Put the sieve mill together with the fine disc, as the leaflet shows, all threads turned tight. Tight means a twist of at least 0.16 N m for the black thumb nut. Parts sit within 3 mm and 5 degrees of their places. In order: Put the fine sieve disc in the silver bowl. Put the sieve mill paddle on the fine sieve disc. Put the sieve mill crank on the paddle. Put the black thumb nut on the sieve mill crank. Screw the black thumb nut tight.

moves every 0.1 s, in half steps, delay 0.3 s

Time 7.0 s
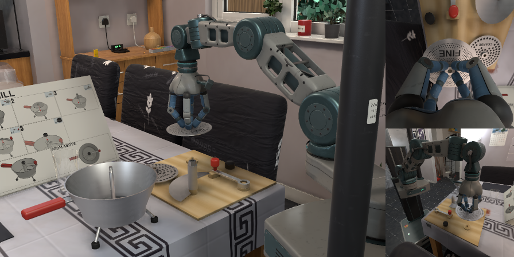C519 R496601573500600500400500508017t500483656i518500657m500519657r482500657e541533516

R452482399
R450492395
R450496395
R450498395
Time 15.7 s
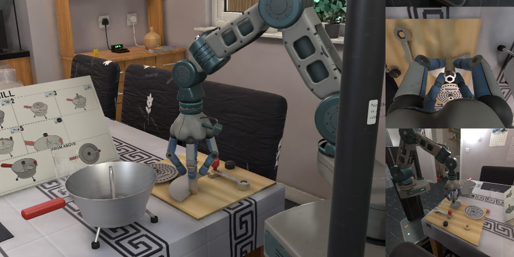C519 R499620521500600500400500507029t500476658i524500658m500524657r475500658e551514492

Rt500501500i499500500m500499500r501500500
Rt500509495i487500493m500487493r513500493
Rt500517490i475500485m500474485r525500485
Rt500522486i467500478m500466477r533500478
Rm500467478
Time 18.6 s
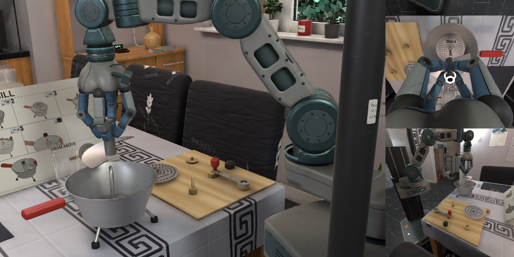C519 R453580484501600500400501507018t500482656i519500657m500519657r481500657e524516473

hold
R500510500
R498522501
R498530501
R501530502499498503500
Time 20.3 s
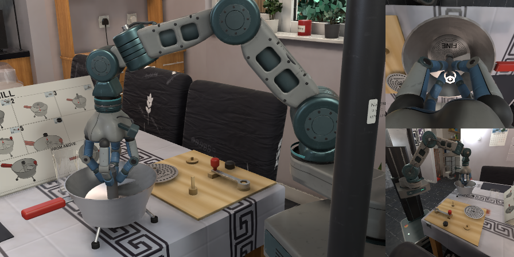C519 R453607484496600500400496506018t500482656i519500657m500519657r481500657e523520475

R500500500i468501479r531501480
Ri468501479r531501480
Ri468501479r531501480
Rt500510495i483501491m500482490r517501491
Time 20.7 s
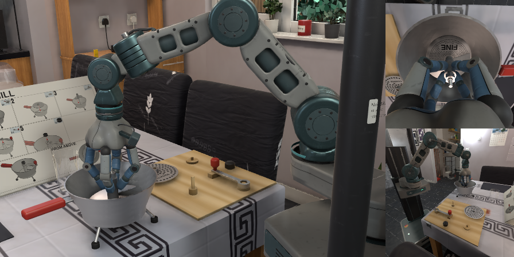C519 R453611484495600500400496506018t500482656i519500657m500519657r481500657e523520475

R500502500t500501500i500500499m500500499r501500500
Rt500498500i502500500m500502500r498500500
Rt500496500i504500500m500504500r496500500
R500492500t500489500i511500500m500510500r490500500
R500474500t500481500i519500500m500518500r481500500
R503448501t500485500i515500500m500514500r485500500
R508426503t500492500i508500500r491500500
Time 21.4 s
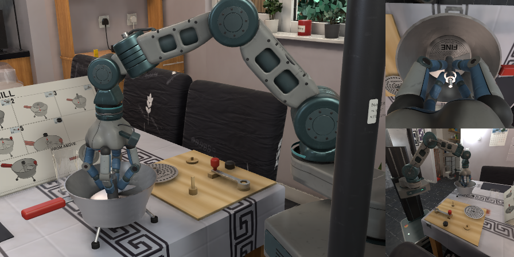C519 R453611484495600500400495506024t500479657i521500657m500522657r478500657e523520475

R527418513i502500500m500502500
R555428531t500500501
R580452545
R592478550499500498500
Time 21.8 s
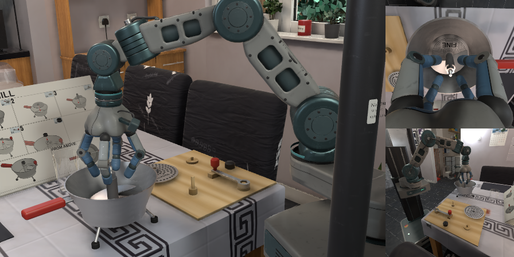C519 R453604484495600500400495506055t500463657i537500657m500537657r463500657e526518475

R597494552
R600500553
R601500555500500496500
R598500554
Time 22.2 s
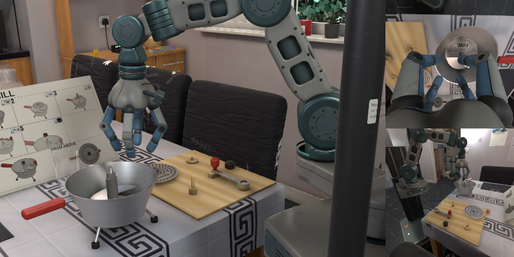C519 R468590492495600500400495506056t500462658i537500657m500538657r462500657e541511478

R598500554
R600500553500502496500
R600500553e568496511
R596504555
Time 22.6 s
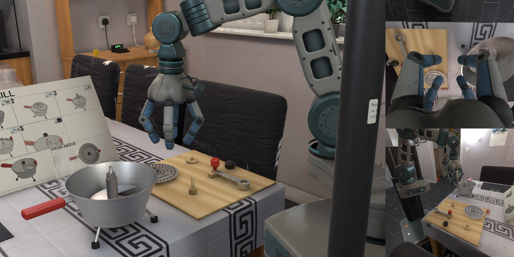C519 R490590504496600500400496506056t500462658i537500657m500538657r462500657e558507480

R598514554499500498500
R592528550500500496500
R583548546
R573570540
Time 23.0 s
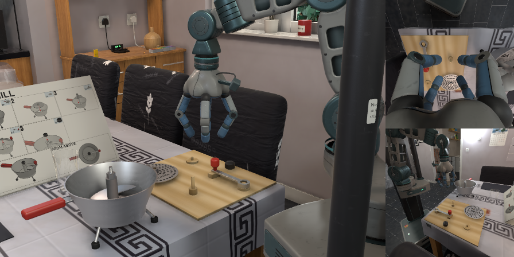C519 R511591515498600500400498506056t500462658i537500657m500538657r462500657e573505482

R554580529
R530578516
R515566508
R506548504
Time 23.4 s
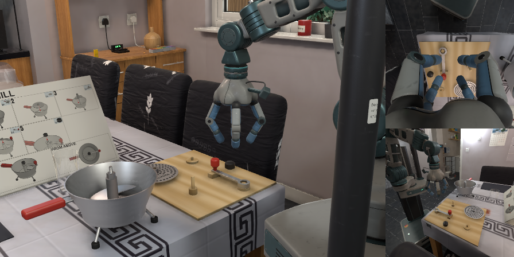C519 R528599524499600500400499506056t500462658i537500657m500538657r462500657e581505484

R503526501
R499510498
hold
hold
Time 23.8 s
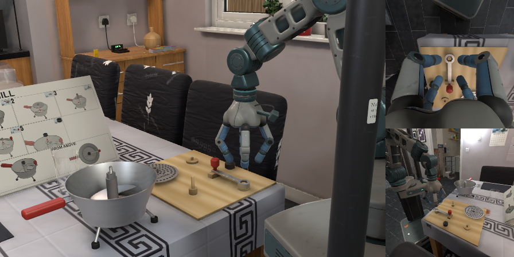C519 R534615527500600500400500506056t500462658i537500657m500538657r462500657e578507489

hold
R500516500t500506500i496500500m500495500r505500500
R501536502
R501556502i496500500m500495500
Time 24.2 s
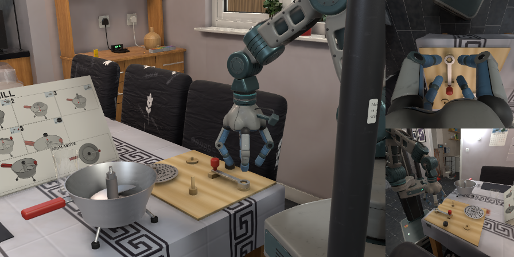C519 R534616527500600500400500506056t500462658i537500657m500538657r462500657e577508489

R500564500t500503499i497500499m500496499r503500499
R502556499t500507498i491500497m500490497r509500497
R500540500t500499500i499500500m500499500r501500500
R500520500t500498501m500502501
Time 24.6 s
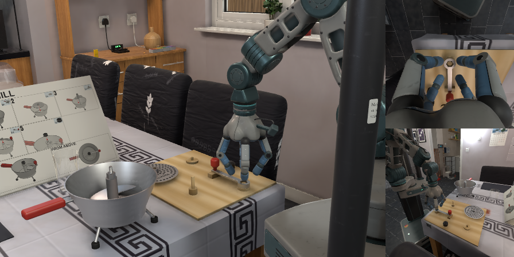C519 R534625527500600500400500506046t500468658i534500657m500533657r467500657e574510492

Ri503500502
Rt500499500r498500501
hold
hold
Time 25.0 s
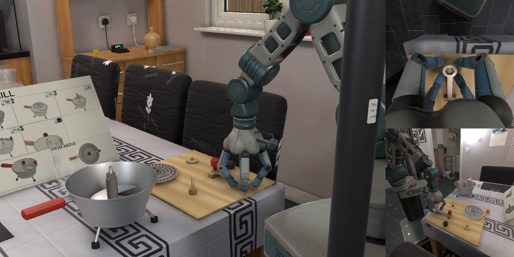C519 R534633527500600500400500506043t500469658i531500657m500530657r469500657e569513496

Rt500505500i495500500m500495500r504500500
hold
Ri495500500m500495500r505500500
Rt500505500i495500500m500495500r505500500
Rt500505500i495500500m500495500r504500500
Rt500505500i495500500m500495500r505500500
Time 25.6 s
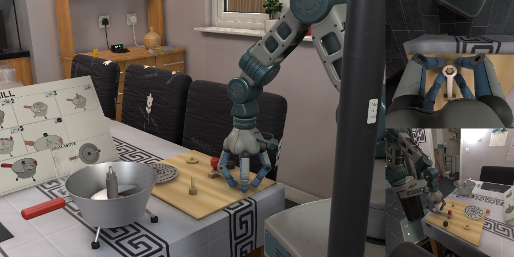C519 R534632527500600500400500506038t500472657i529500658m500529658r471500657e569513496

Ri495500500m500495500r505500500
Rt500499500i500500499m500500499r502500500
Rt500509496i487500494m500486494r512500495
Rt500517491i475500486m500474486r524500487
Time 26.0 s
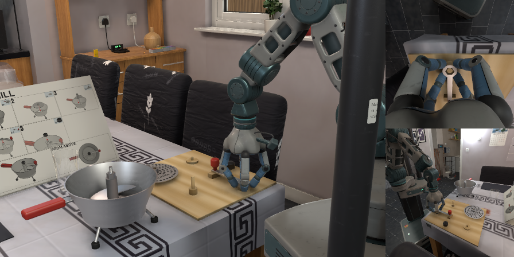C519 R534632527500600500400500506029t500476658i524500658m500524658r476500658e569513496

Rt500524487i466500479m500466479r533500479
Rt500522488i467500480
R500490500
R500472500r531500481
R500448500
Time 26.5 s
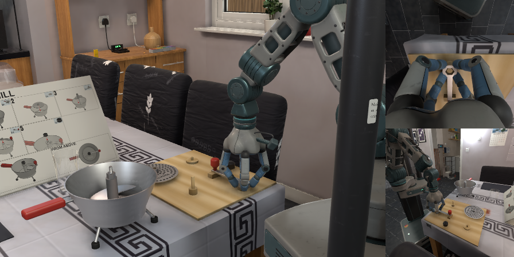C519 R534632527500600500400500506025t500478657i522500657m500522657r478500657e569513496

R500422500
R494402496500504500500
R485390492499512498500
R472390485499524498500
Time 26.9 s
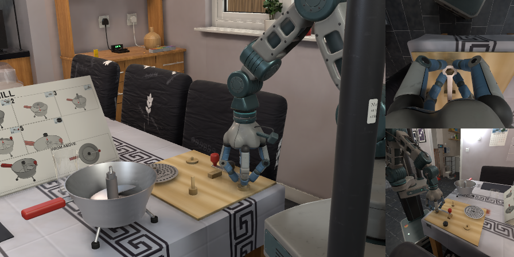C519 R534629527500600500400500506025t500478657i522500657m500522657r478500657e572510493

R455398478500538500500
R439412468500550500500
R421428459499558498500
R409448451499562498500
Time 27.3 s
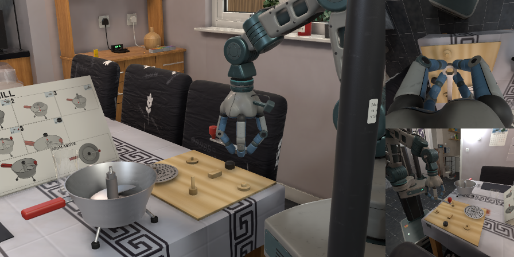C519 R531605525500600500401500515025t500478657i522500657m500522657r478500657e580506484

R400470447500564500500
R397484446500564500500
R396494444498566501500e428510500
R396498444501566502500
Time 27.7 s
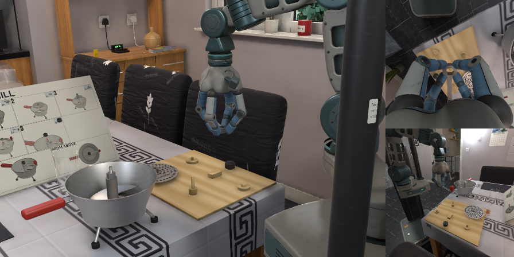C519 R515589517501600500415500553025t500478657i522500657m500522657r478500657e574505481

R398500443501566502500
R395500443501562502500
R396500444501558502500
R399500445501552502500
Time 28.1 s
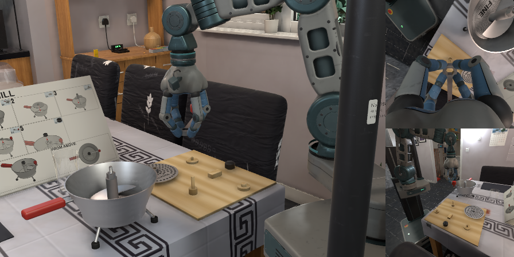C519 R496587507501600499445501583025t500478657i522500657m500522657r478500657e558506480

R399502445501546502500
R409504451500534500500
R426506459
R448510472
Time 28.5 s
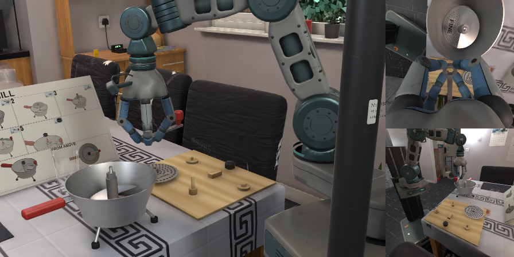C519 R471587494501600500491500600025t500478657i522500657m500522657r478500657e540510476

R469514482
R485512492501500502500
hold
hold
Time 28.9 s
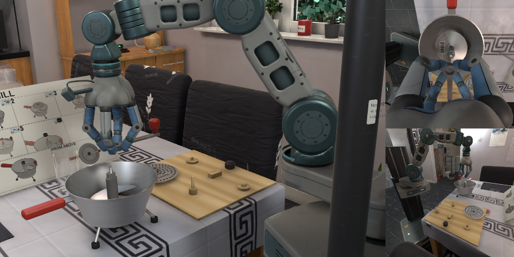C519 R455588485501600499506501600025t500478657i522500657m500522657r478500657e524515472

hold
hold
R500514500
R500532500
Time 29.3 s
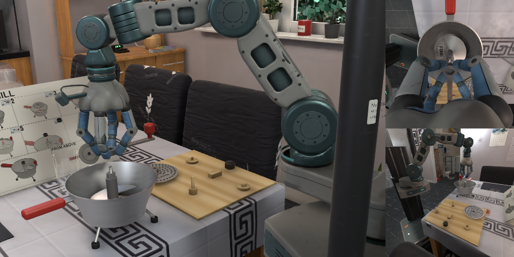C519 R453590484500600500506500600025t500478657i522500657m500522657r478500657e523516472

R500542500
R500542500
R500532500
R501520502
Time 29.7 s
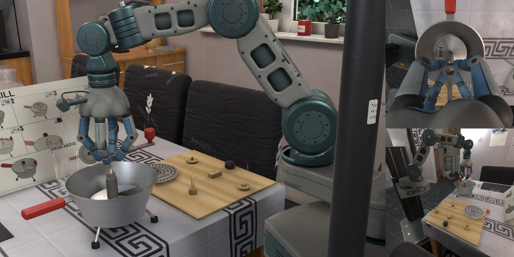C519 R452594484500600500506500600025t500478657i522500657m500522657r478500657e522516472

hold
R500502500
hold
hold
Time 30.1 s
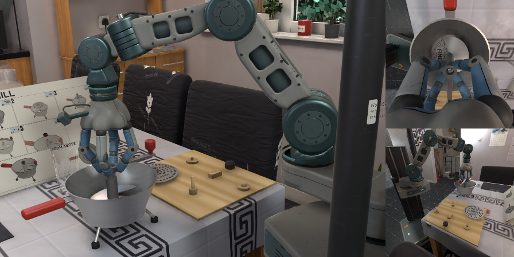C519 R452600484500600500506500600025t500478657i522500657m500522657r478500657e521517472

hold
R502500499t500520489m501467479r531500479
R502506499
R501508502
hold
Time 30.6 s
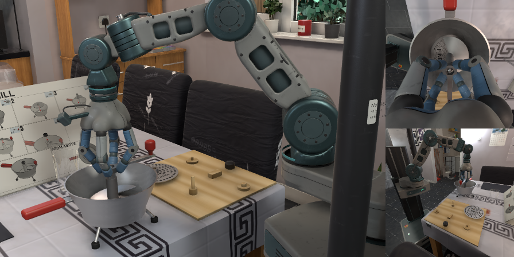C519 R452601484500600500506500600025t500478657i522500657m500522657r478500657e521517472

hold
R501500497
hold
R499500498
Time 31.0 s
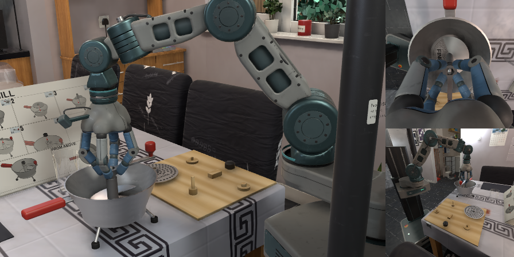C519 R452602484500600500506500600025t500478656i522500657m500522657r478500656e521518473

hold
R503498501
hold
R501500502
R498504501
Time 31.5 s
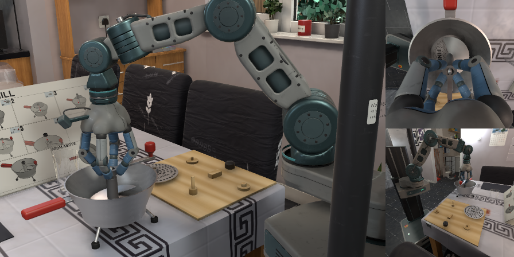C519 R452602484500600500506500600025t500478656i522500657m500522657r478500656e521518472

R500506500
R500508500
R500510500
R500512500
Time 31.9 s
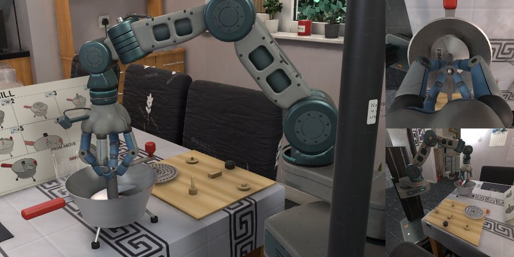C519 R452603484500600500506500600025t500478656i522500657m500522657r478500656e521518473

R502512499
R502508499
hold
hold
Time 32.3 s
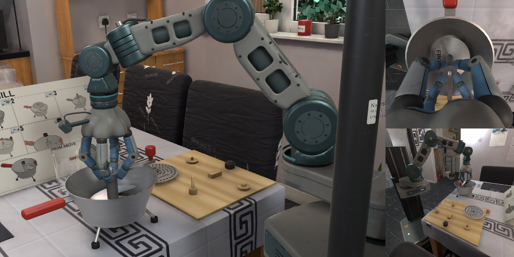C519 R452605484500600500506500600025t500478656i522500657m500522657r478500656e520518473

Rt500510496i483500492m501482492r517500492
R500506500t500501500i501500500m500500501r500500501
R500504500t500498500i502500500m500502500r498500500
R500502500t500496500i504500500m500504500r496500500
R501486502t500489500i510500500m500511499r489500500
R503462501t500486500i514500500m500514499r486500500
R508432507t500490500i510500500m500510500r490500500
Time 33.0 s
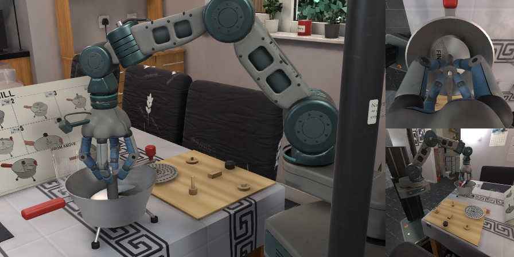C519 R452605484500600500506500600029t500476657i525500657m500525658r476500657e520518473

R518418518t500496500i505500500m500504500r496500500
R540428545
R562452567500496500500e558482531
R576476581500482500500
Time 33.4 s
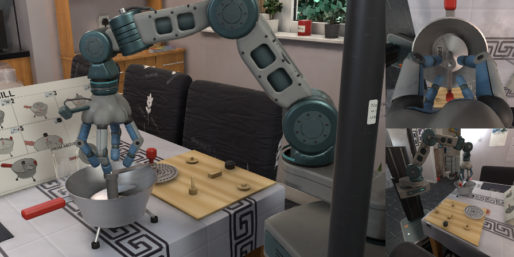C519 R453597484500600500506500600053t500464657i536500657m500536657r464500657e522516472

R580492585500468500500
R580500585499452498500
R580500585499438498500
R580500585500430500500
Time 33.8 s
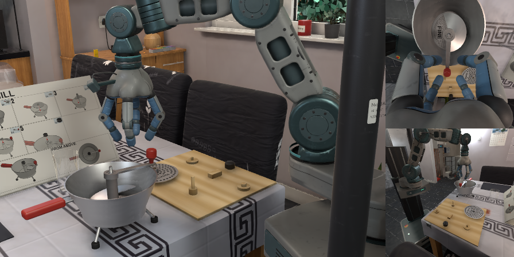C519 R467586499499600500497500600054t500464657i537500657m500536657r464500657e534512477

R580500585500424500500
R580500585502418499500
R580500585502416499500
R579500583502416499500
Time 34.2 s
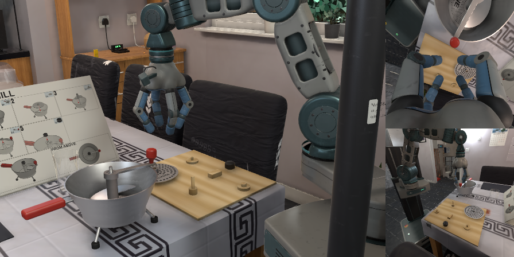C519 R484586517499600500453500588054t500464657i537500657m500536657r464500657e547510485

R580500585499414498500
R579504586499416498500
R578514584502418499500
R576530581503422501500
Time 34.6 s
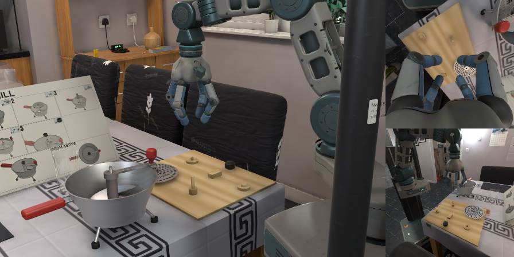C519 R500586533499600500414499551054t500464657i537500657m500536657r464500657e558510491

R570550573500428500500
R557574561500436500500
R541590547502444499500
R528592529502464499500
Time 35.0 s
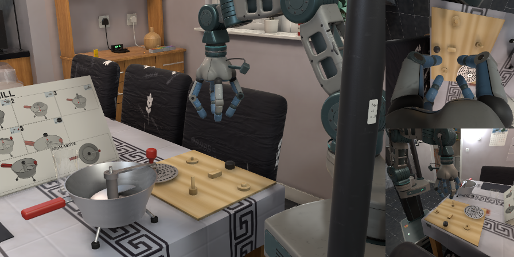C519 R518591553500600500401500486054t500464657i537500657m500536657r464500657e565512499

R513584513503484501500
R504564504503496501500e499520516
R500540500
R500520500
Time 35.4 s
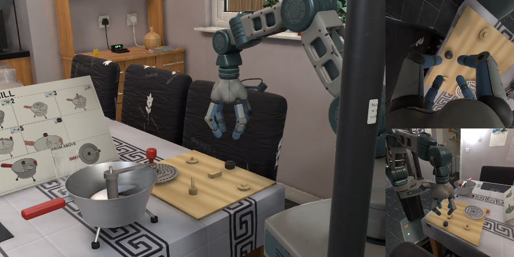C519 R526607561500600499411500455054t500464657i537500657m500536657r464500657e567518507

hold
hold
hold
R500516500t500504500i496500500m500496500r504500500
